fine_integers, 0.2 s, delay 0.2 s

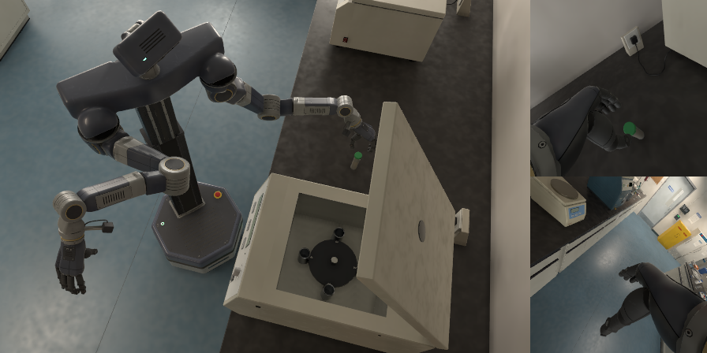R 451 -424 1379, 0 0 -100, 77 -64 0, 96, tips 15 -12 123, 21 106 124, 4 106 125, -13 107 122, -28 104 102. L 394 701 1037, 11 -9 -99, -71 -71 -1, 57, tips 15 -11 124, 21 -83 125, 4 -83 125, -12 -84 122, -27 -83 111. Camera 993 -171 2638, -38 25 -89, 52 86 2
45133,-42425,137925,28464,13291,1,9600,1496,-1203,12307,2111,10565,12424,396,10633,12532,-1254,10669,12163,-2814,10436,10223,39430,70086,103658,28583,-11834,2126,5657,1527,-1102,12426,2089,-8263,12507,412,-8254,12500,-1239,-8357,12165,-2713,-8342,11079

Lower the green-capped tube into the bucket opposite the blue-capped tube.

45101,-42462,137899,28481,13276,17,9600,1492,-1200,12307,2113,10562,12425,393,10631,12533,-1256,10666,12164,-2816,10434,10224,39149,70589,102628,28450,-11773,1981,5679,1520,-1092,12424,2085,-8282,12508,415,-8267,12500,-1242,-8339,12163,-2772,-8611,11003
